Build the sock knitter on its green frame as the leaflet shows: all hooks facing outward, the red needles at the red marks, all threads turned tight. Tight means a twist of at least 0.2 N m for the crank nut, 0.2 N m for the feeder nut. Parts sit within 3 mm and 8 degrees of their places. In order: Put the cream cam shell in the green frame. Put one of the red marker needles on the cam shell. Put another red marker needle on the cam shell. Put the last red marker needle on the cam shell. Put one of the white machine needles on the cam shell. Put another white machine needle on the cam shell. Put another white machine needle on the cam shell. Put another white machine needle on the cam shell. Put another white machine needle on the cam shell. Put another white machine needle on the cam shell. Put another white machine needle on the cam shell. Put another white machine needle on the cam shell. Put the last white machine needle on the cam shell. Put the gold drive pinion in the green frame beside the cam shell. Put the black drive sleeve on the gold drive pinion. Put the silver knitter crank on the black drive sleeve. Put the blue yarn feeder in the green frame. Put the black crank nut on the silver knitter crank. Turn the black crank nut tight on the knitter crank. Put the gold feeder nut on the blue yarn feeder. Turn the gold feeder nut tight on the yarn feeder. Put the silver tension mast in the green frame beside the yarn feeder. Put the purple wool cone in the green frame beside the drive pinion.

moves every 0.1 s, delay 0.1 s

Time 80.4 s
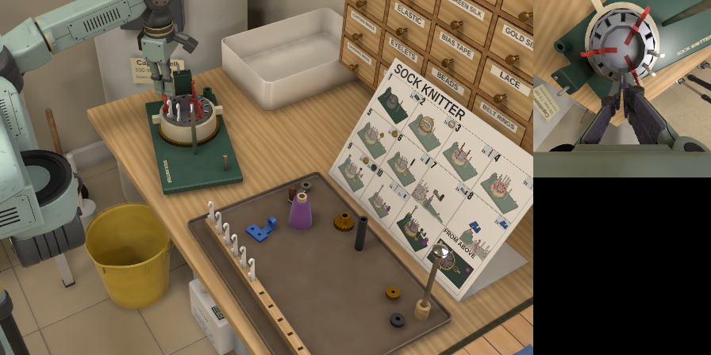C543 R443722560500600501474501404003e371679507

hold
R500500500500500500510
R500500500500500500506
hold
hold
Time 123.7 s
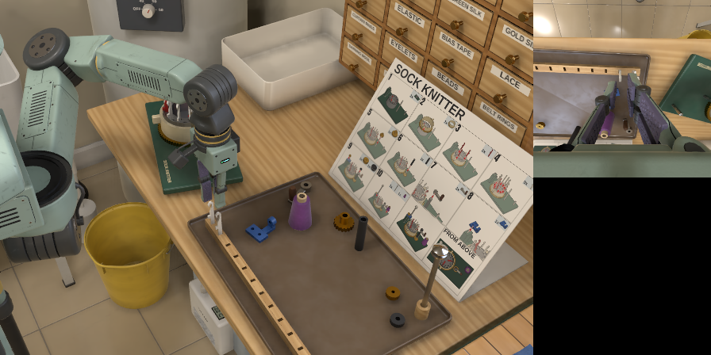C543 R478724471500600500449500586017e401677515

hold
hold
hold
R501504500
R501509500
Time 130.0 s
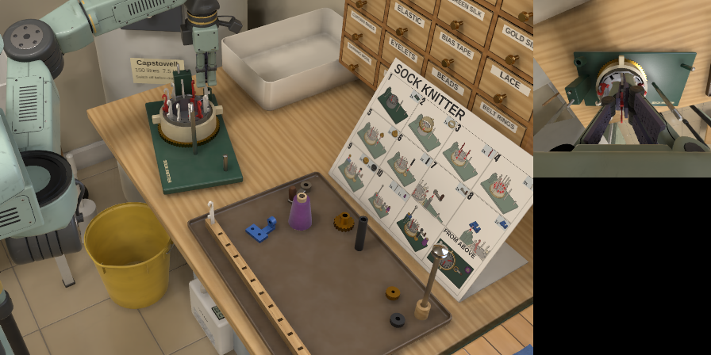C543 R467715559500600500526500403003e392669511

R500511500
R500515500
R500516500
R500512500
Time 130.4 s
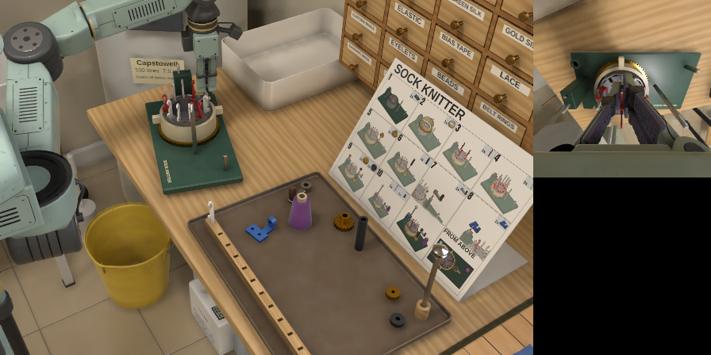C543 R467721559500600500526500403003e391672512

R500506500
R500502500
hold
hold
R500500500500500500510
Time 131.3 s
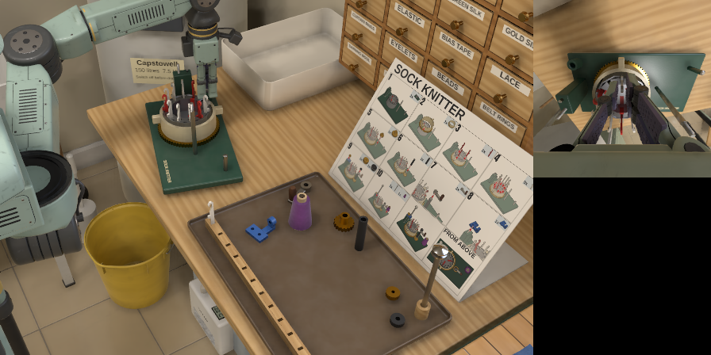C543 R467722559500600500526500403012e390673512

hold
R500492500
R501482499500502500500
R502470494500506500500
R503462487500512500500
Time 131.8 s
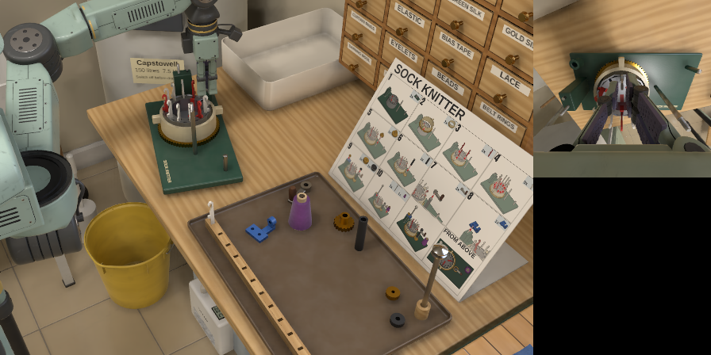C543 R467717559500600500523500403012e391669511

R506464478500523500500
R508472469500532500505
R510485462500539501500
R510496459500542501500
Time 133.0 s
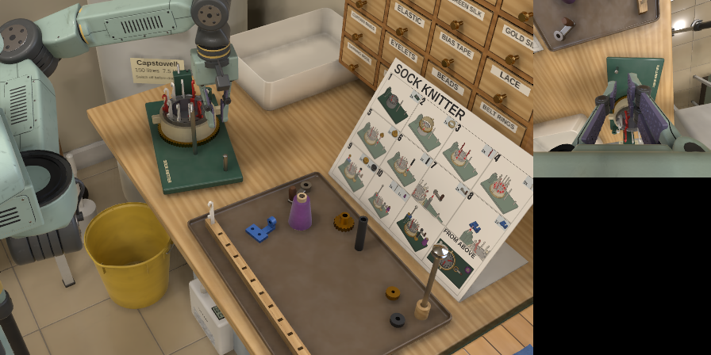C543 R476708511500600501401500490017e389670511

R498509456500544500500e500499500
R496510455500544500500e503505502
R496513457499543501500e505508504
R497517460499541501500e505502502
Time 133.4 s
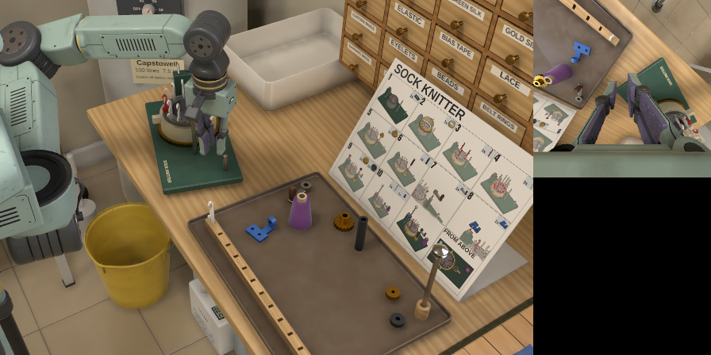C543 R475712491500600501415500553017e390672512

R497522467499533500500e505506503
R497526475499525500500e506516506
R499524485499515500500e505516506
R500518493499506500500e502510503
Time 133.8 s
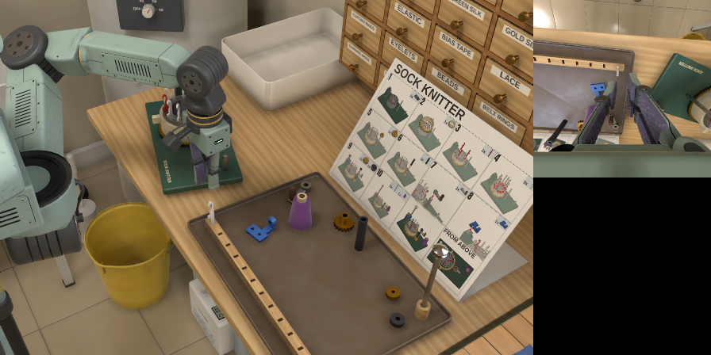C543 R474722479500600501447500585017e392676513

R500509498499502500500
hold
hold
hold
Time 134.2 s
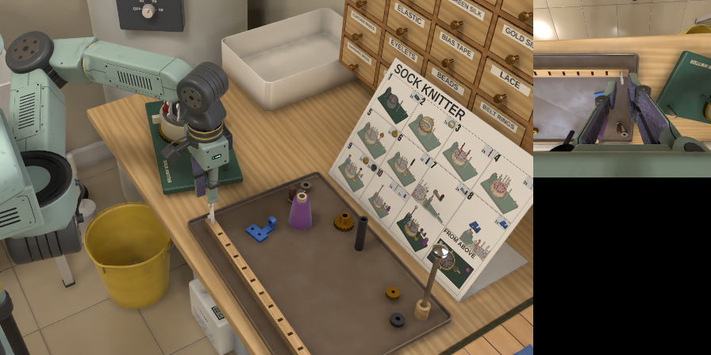C543 R474726478500600500450500587017e392677514

R500503500
R500508500
R501514500
R501517500
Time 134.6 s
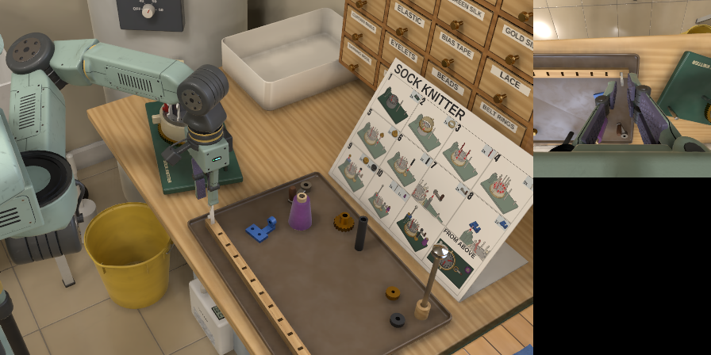C543 R474729478500600500450500587017e392679514

R500514500
R500508500
R500504500
hold
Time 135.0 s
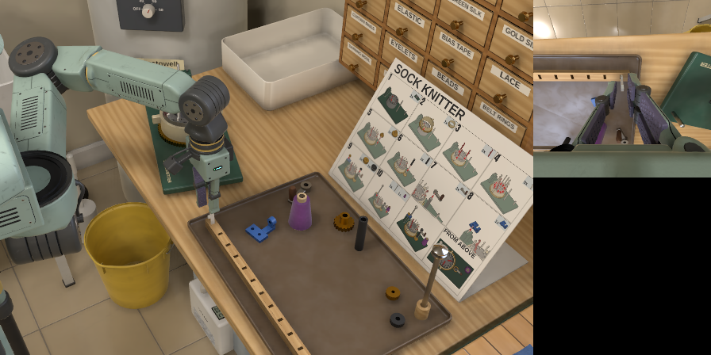C543 R474733478500600500450500587017e392681515

hold
R500499500500500500483
hold
R500500500
hold
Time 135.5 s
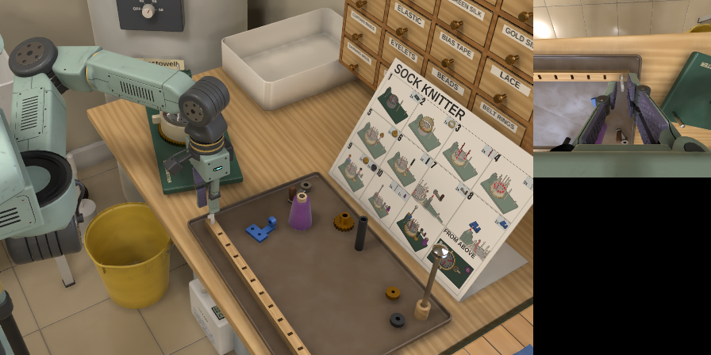C543 R474733478500600500450500587010e392681515

hold
hold
hold
hold
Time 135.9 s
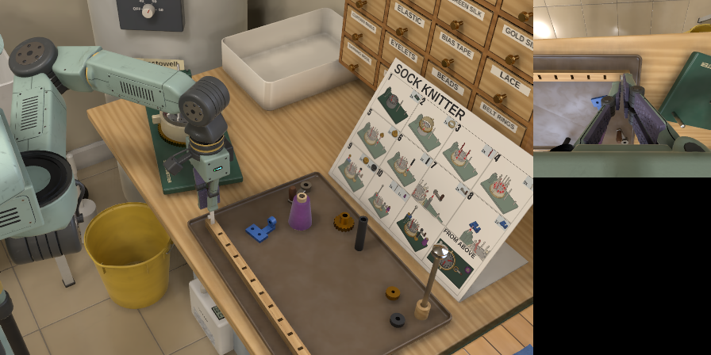C543 R474733478500600500450501587003e392681515

hold
hold
R500493500
R500484501501498500500
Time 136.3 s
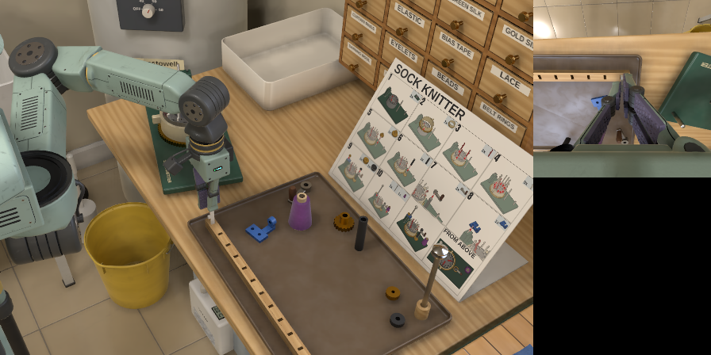C543 R474732478500600500450501587003e392680514

R500472505501494500500
R500463511500488500500
R501461521499478500500
R502466529500469501500
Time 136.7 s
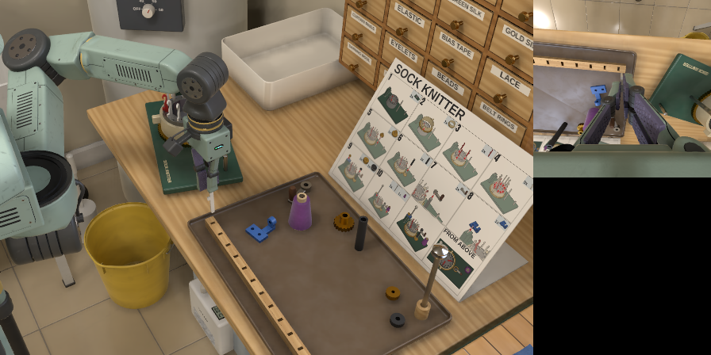C543 R475718482501600500435501576003e390673512

R502474535500462501500e490473488
R502480538500459500500
R502484539500457500500
R502487540501456500500e497490495
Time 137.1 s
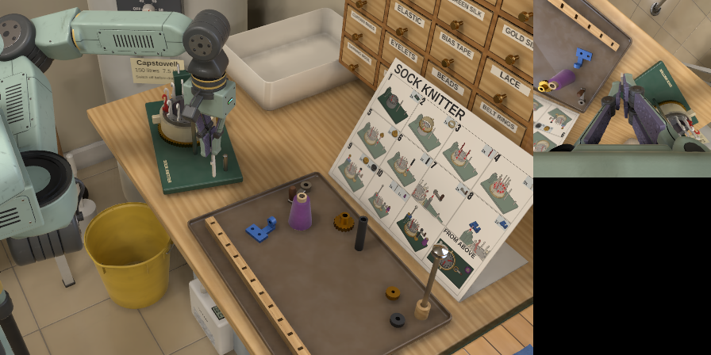C543 R475708498500600499404500527003e387663507

R501489540501456500500e499497499
R500490540501456500500e500497499
R498490540501456500500e502501501
R497489540501455500500e503499500
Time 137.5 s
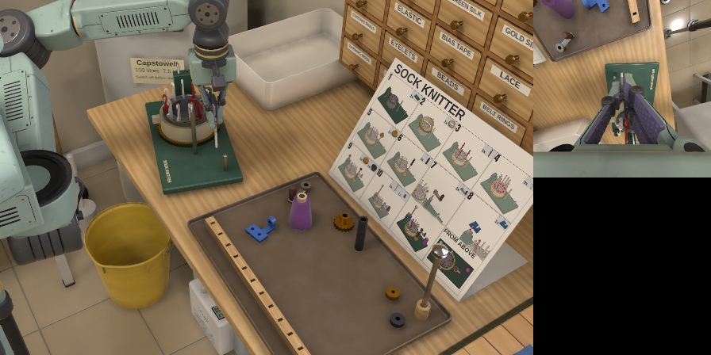C543 R475704515500600499408500462003e387662507

R496490539501456500500e503497499
R495490539501456500500e505500501
R494490538501456500500e505498501
R492490538501457500500e505496500
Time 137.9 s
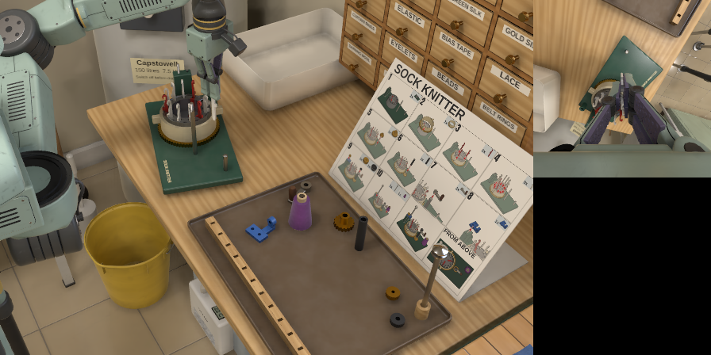C543 R473699532500600499451499413003e389662507

R491490538501457500500e506499501
R490491539500456500500e508500502
R490494537500457500500e508497501
R490498537501457501500
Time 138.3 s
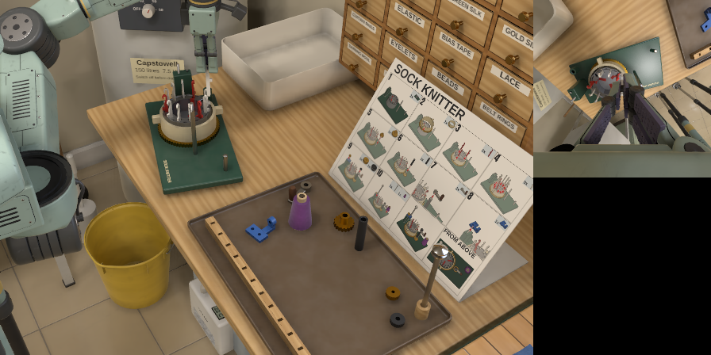C543 R469695549500600499513499401003e392661508

R490507535501459501500
R491517532501463500500
R493528526501471500500
R495534518501480500500
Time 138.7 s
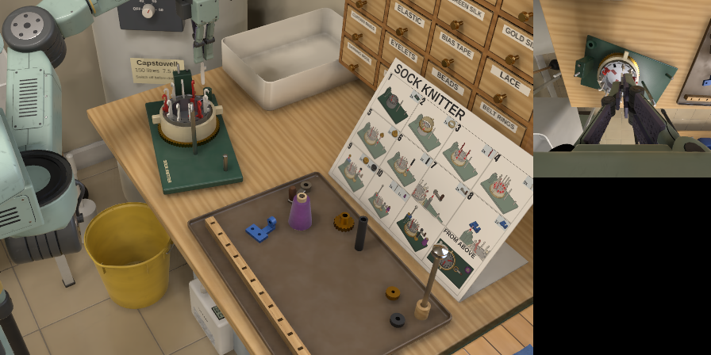C543 R465702562500600499563499422003e395662509

R497531509501489500500
R498522504
R500511501
R500503500500500500500
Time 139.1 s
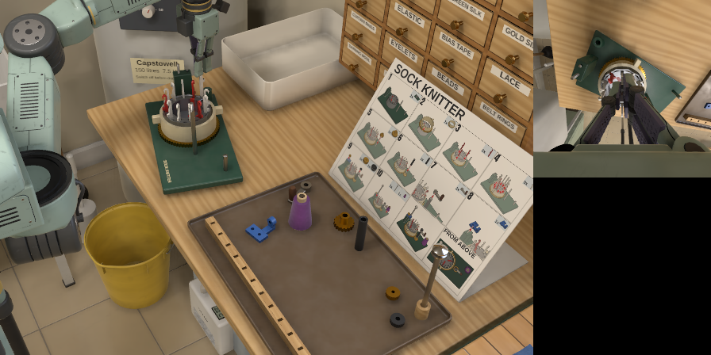C543 R464712565500600500570500429003e393667511

R500500499
hold
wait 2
R500501500
R500503500
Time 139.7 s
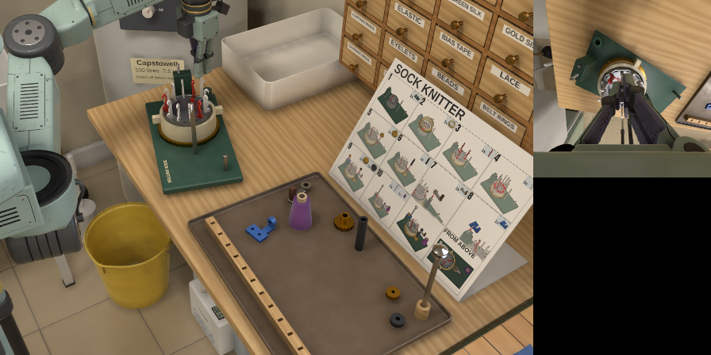C543 R464712565500600500570500429003e393666511

R500506500
R500507500
R500507500
R500505500
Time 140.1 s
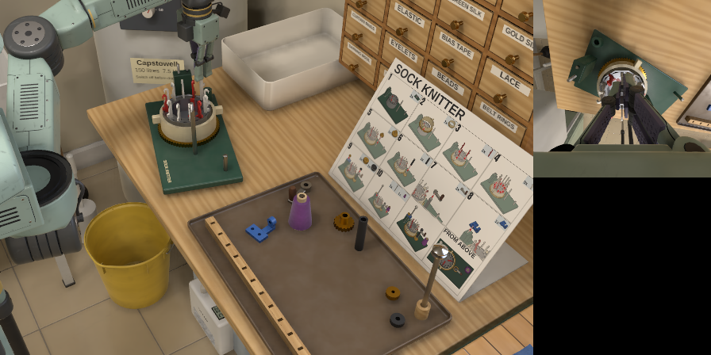C543 R464714565500600500570500429003e393668511

R500503500
hold
hold
hold
R500505500
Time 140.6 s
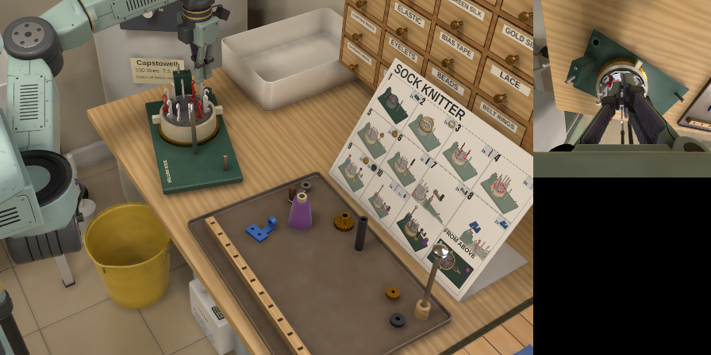C543 R464715565500600500570500429003e392668511

R500510500
R500515500
R500515500
R500511500
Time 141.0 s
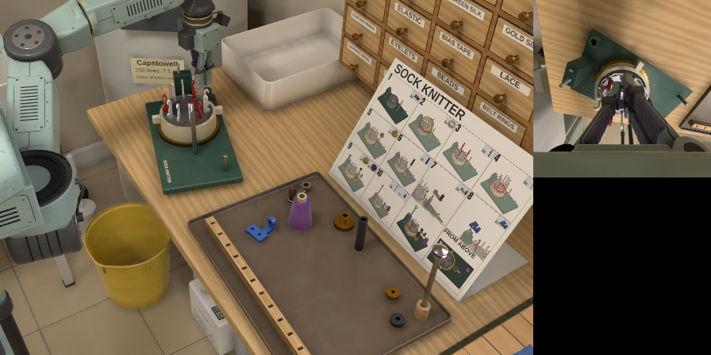C543 R464721565500600500570500429003e391670512

R500506500
R499503500
hold
hold
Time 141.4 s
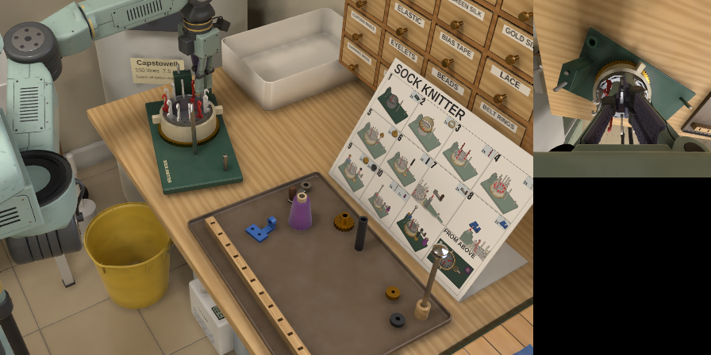C543 R463722565500600500570500429003e391671512

hold
R500500500500500500510
R500500500500500500506
hold
hold
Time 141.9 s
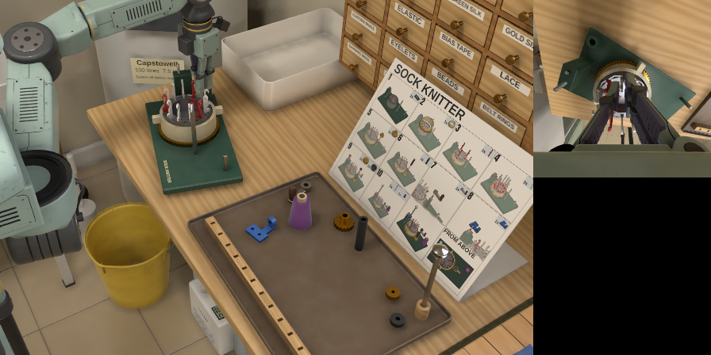C543 R463722565500600500570500429012e391671512

hold
hold
R501491500
R502481499500502500500
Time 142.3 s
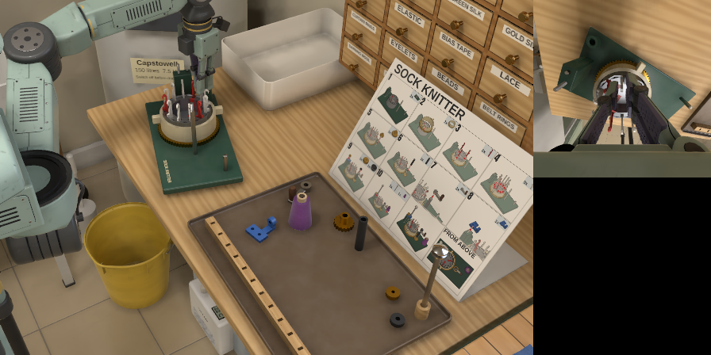C543 R464721565500600500570500429012e391671512

R505467494499507500500
R510459489499514501500
R518460481498525503500
R524470474498534504524
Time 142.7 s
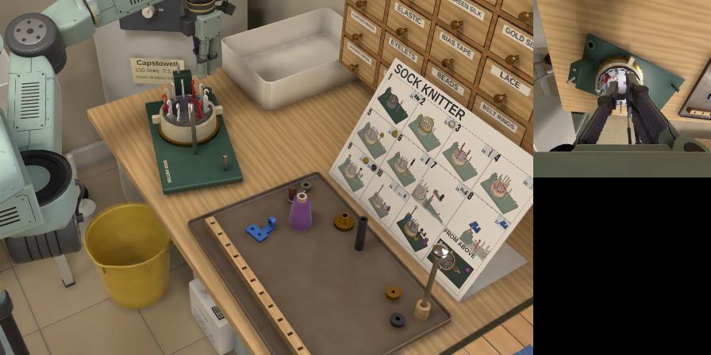C543 R468705560498600499553500415012e397664510

R528485469498540505500
R530495466499544506500
R531504465500545506500
R531509466500545506500
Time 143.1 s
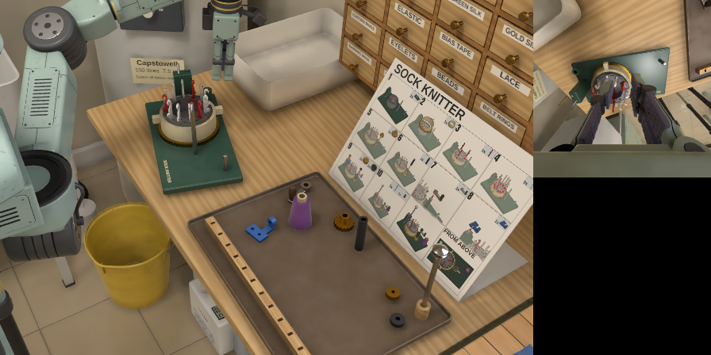C543 R481702546489599501493501400036e406662511

R532512466501545506500
R532514466502545505500
R533516464503547504500
R533516464504547504500
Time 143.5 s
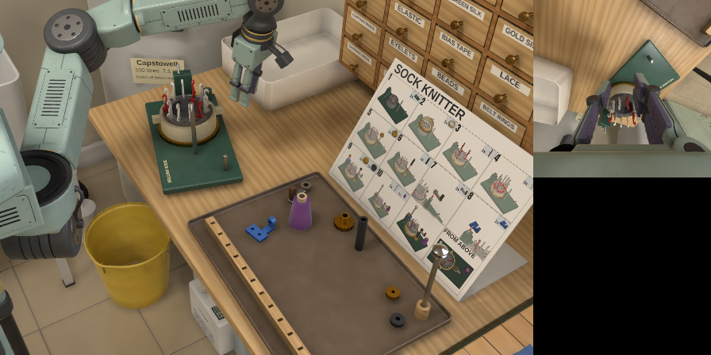C543 R495708531486598514431500427036e415664511

R532516465505546503500
R534516464505547502500
R533516466505546502500
R533516466505546501500
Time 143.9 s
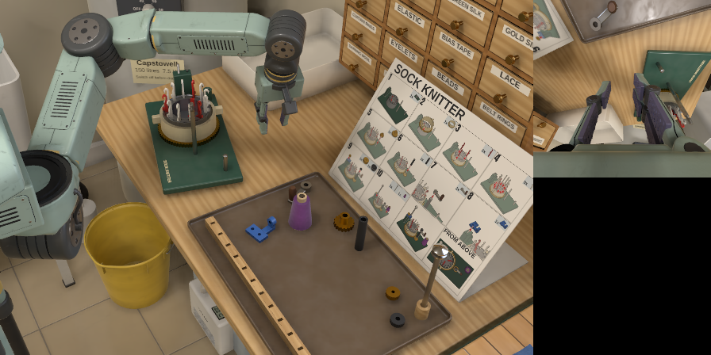C543 R509715516497596528401500488036e422667512

R533517464505547499500
R533516464505546498500
R534515464505546497500
R534516464504547496500
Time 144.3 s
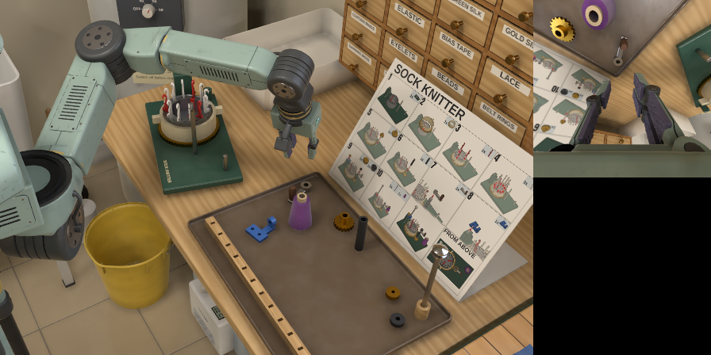C543 R523722501519593530416499554036e427672513

R533517464503546495500
R532518465503544495500
R527521471502538495500
R521524477501530496500
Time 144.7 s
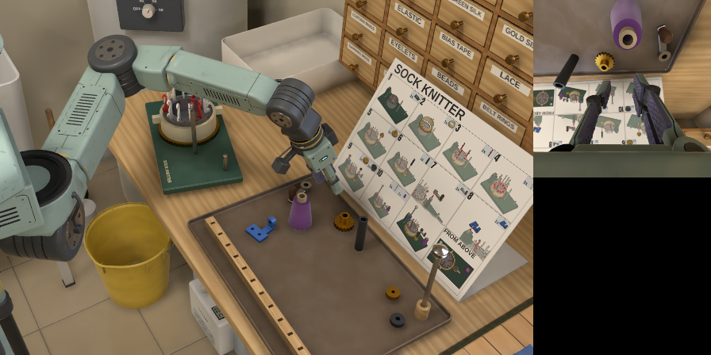C543 R536729487539591518460499592036e430679514

R513521486500519497500e503524503
R506515494499508498500
R502508499499502499500
R500503500
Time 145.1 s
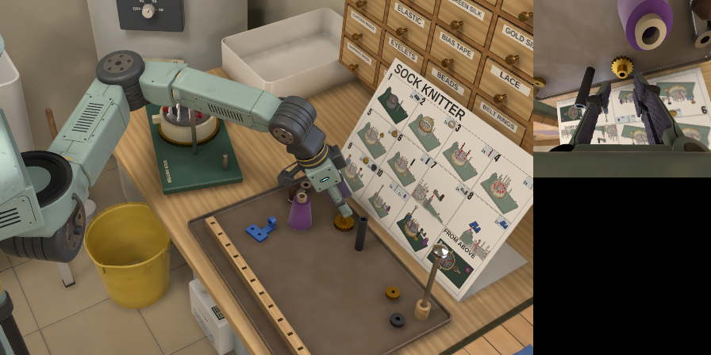C543 R541737482545589508483500599036e431688515

R500500500500500500500
hold
R500501500
R500505501
R500510501
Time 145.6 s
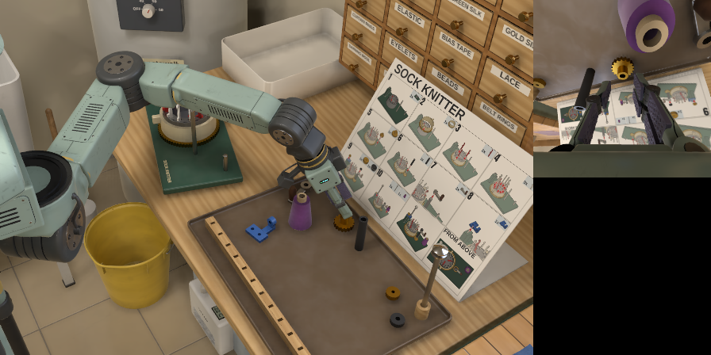C543 R541738482545589508483500599036e431689515

R500516500
R499519500
R499516500
R500510500
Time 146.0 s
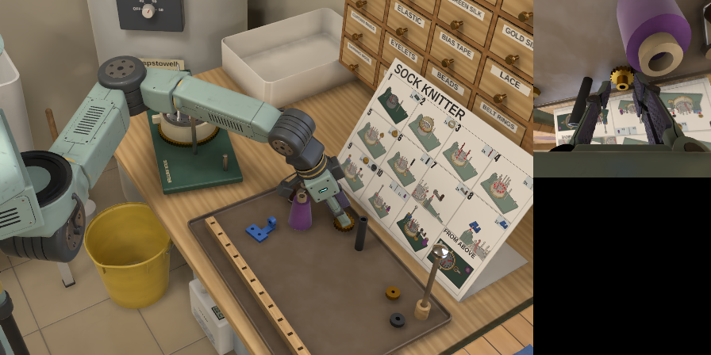C543 R540745482545589508483500599036e431692516

R500505500
hold
hold
R500500500500500500464
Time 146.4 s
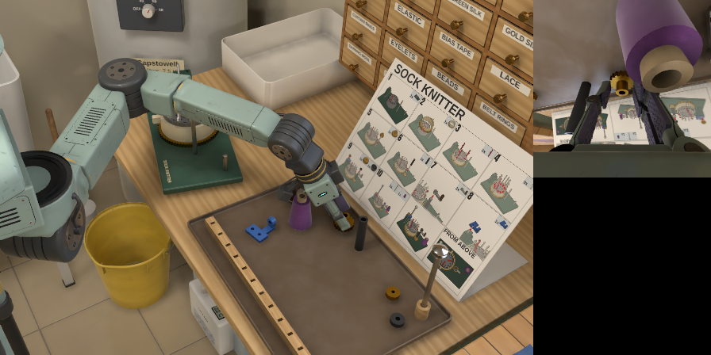C543 R540746482545589508483500599036e431692516

hold
hold
hold
hold
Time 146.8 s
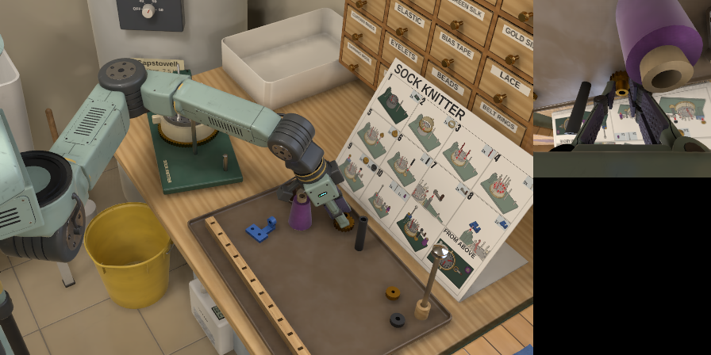C543 R540746482545589508483500599019e431692516

hold
hold
hold
hold
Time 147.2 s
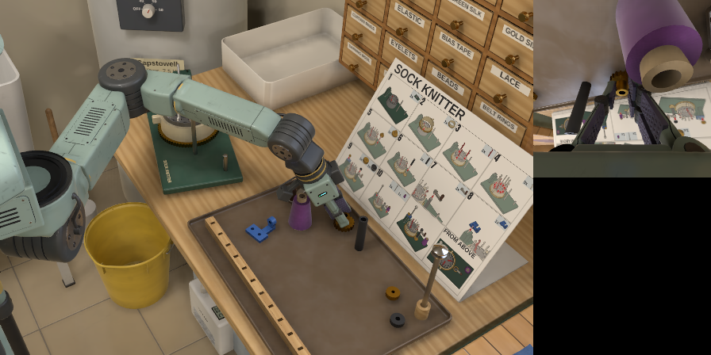C543 R540746482545589508483500599019e431692516

hold
R500494500
R498486502500499500500
R492476507500495500500
R486469513500491500500
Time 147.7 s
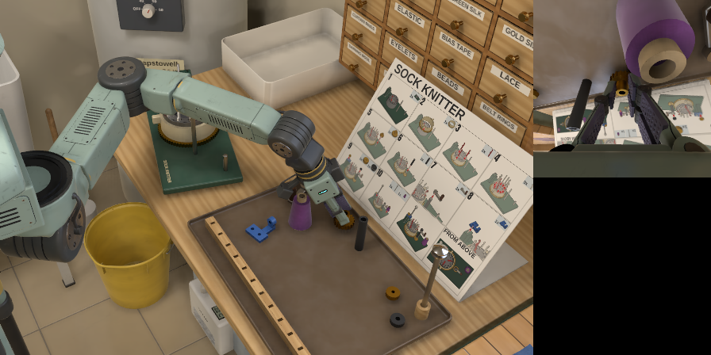C543 R540742483545589508481500598018e430689516

R477467520500485500500
R470470527500480500500
R463473532500476500500e469483501
R459475535500474500500
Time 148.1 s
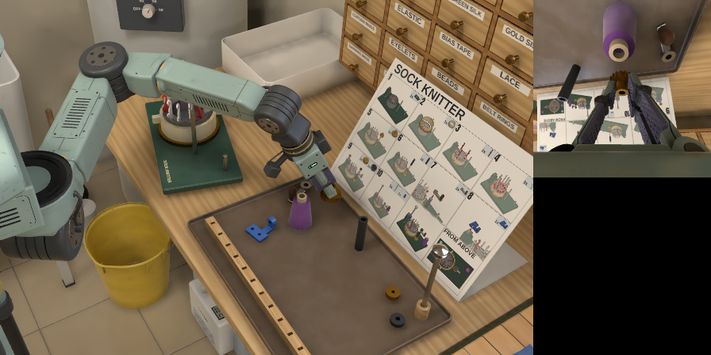C543 R529729492542589519458500591018e418681516

R458477535500474501500
R457477534500473501500
R455477532500473501500
R454477530500473500500
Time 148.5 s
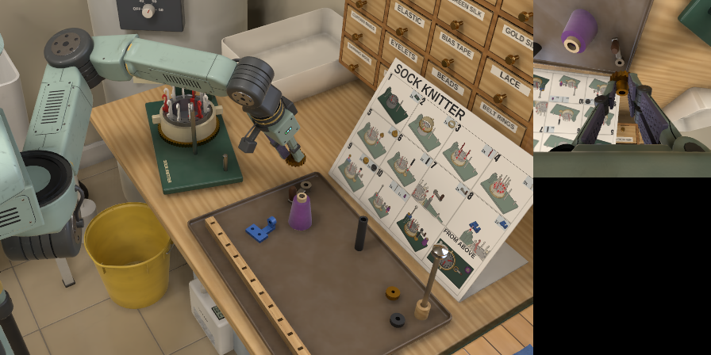C543 R511719507531589533427500568018e404673514

R452476529500472500500
R451477527500472501500
R451477524500473501500
R450477523500473501500
